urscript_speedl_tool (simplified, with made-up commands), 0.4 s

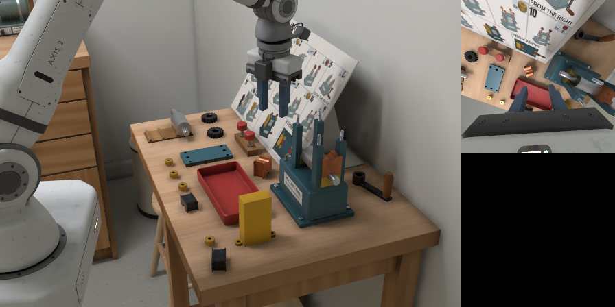R 78 519 1109, 0 100 0, 74 0 -67, 43. Base. Camera 1551, -1 49 87, 100 3 0

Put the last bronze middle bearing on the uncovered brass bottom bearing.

speedl(in_tool([0.013, -0.067, 0.191, -0.01, -0.01, -0.36]), a=5)
rq_move(153)
set_base([0.000, 0.000, 0.000])
